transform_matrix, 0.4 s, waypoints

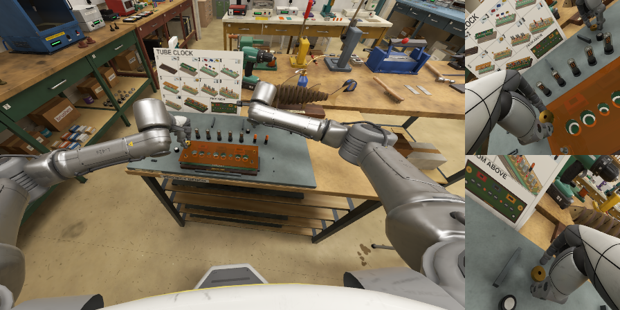R 771 -158 36, -1 0 -100, 98 -19 -1, 21, tips 14 25 134, 16 77 135, 7 47 80, -11 43 71. L 601 141 89, 0 0 -100, -98 18 0, 10, tips 16 -32 134, 17 -68 135, 7 -49 68, -11 -47 60. Base. Head -4 50. Camera 134 -5 554, 64 -5 -77, -7 -100 0
right matrix: 0.190 0.982 -0.007 0.771 0.982 -0.190 0.000 -0.158 -0.002 -0.007 -1.000 0.036; gripper: 0.021; thumb: 0.014 0.025 0.134; index: 0.016 0.077 0.135; middle: 0.007 0.047 0.080; ring: -0.011 0.043 0.071
left matrix: -0.185 -0.983 0.003 0.601 -0.983 0.185 -0.002 0.141 0.002 -0.004 -1.000 0.089; gripper: 0.010; thumb: 0.016 -0.032 0.134; index: 0.017 -0.068 0.135; middle: 0.007 -0.049 0.068; ring: -0.011 -0.047 0.060
base: 0.000 0.000 0.000
head: -0.071 0.868

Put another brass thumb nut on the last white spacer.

right matrix: 0.177 0.984 0.003 0.771 0.984 -0.177 0.001 -0.158 0.001 0.002 -1.000 0.035; gripper: 0.013; thumb: 0.015 0.030 0.134; index: 0.016 0.072 0.135; ring: -0.011 0.044 0.071
left matrix: -0.194 -0.981 0.005 0.601 -0.981 0.194 0.006 0.141 -0.007 -0.004 -1.000 0.089; gripper: 0.000; thumb: 0.016 -0.046 0.130; index: 0.019 -0.055 0.131
